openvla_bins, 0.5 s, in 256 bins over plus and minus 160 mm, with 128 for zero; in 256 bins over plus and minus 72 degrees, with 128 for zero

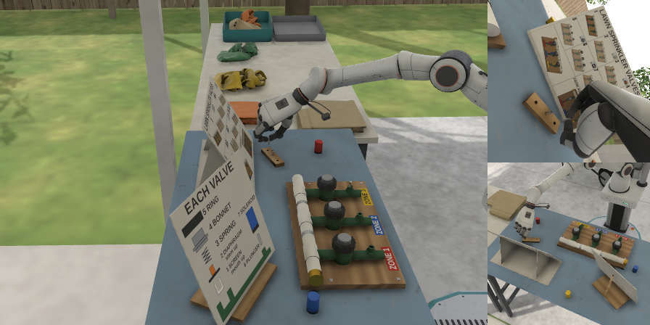R 83 -80 1745, -24 62 75, -91 13 -40, 0, tips 25 53 154, 26 77 156, 9 63 90, -14 60 80, -31 59 72. Base. Camera 1723, -1 -86 -51

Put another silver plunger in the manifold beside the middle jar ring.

154 98 55 129 147 136 0 128 128 128 128 128 128 128 128 128 128 128 128 128 128 128 128 128 128
